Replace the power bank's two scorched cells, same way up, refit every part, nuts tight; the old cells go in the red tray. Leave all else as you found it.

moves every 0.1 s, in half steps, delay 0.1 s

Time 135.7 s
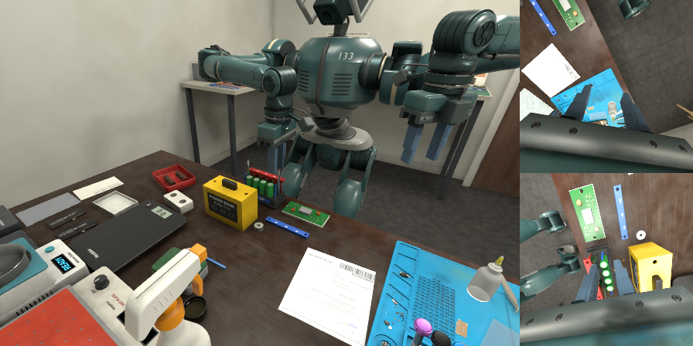C529 R512578391500600500443501418026e467520451 L579555360500600500597500525050e650503384

R523572426
R515580447
R508574468
R503556486
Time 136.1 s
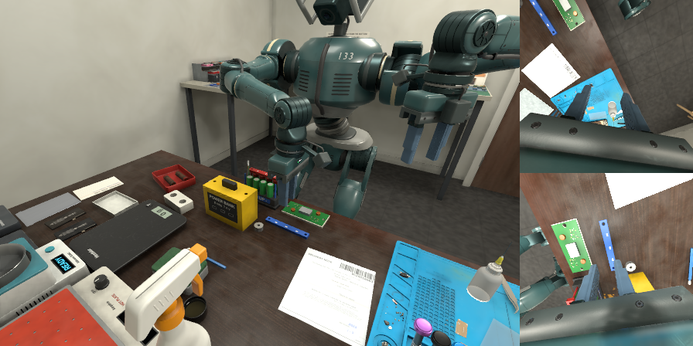C529 R517591375501600501443501418026e483529441 L579555360500600500597500525050e650503384

R502536496
R500516500
hold
hold
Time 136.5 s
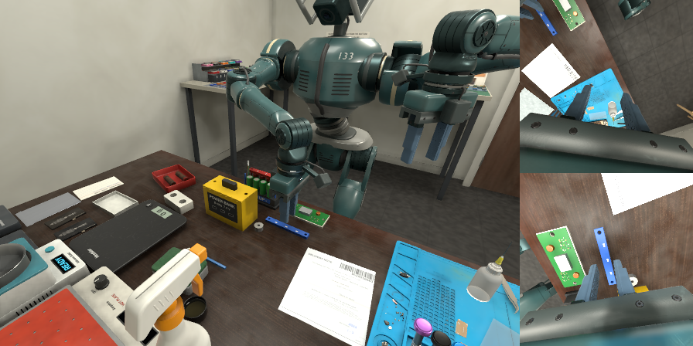C529 R518600373500600500443500418026e486533440 L579555360500600501597500525050e650503384

R500514500
R500526500
R500532500
R499532499
